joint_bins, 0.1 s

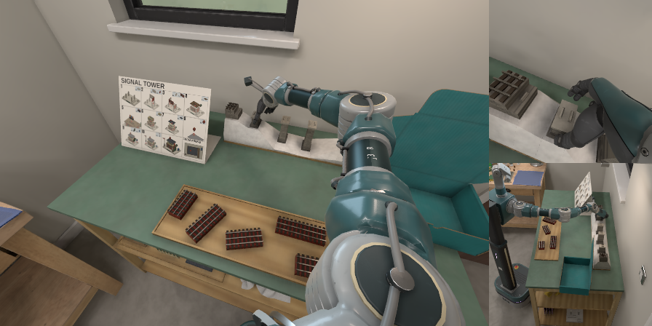R joints 87 68 -103 58 71 -39 70, 636 -609 126, 32 17 -93, 50 -86 2, 76, tips 15 1 124, 24 93 126, 6 92 125, -10 41 66, -21 39 59. Torso joints 725. Base. Head -42 46. Camera 114 -61 608, 52 -46 -72, -67 -74 0

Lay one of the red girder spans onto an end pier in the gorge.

135 136 132 139 128 120 121 232 128 128 128 128 128 128 128 128 128 128 128 128 128 128 128 128 128 128 128 128 128
